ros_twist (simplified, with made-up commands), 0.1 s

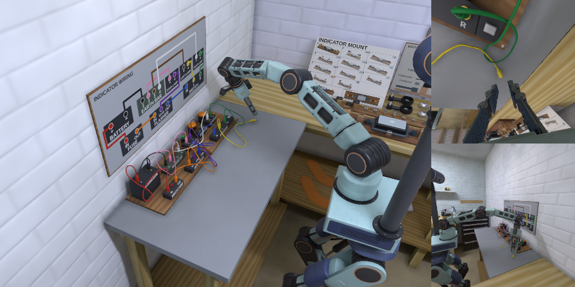R 536 -398 72, -37 -32 -87, 60 -80 4, 28. Base. Camera 147 967 1009, 31 -71 -63, -92 -40 0

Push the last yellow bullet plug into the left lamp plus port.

twist: {linear: {x: 0.014, y: 0.013, z: -0.035}, angular: {x: -0.12, y: 0.30, z: 0.13}}
gripper: {position: 0.028}
cmd_vel: {linear: {x: 0.000, y: 0.000}, angular: {z: 0.00}}
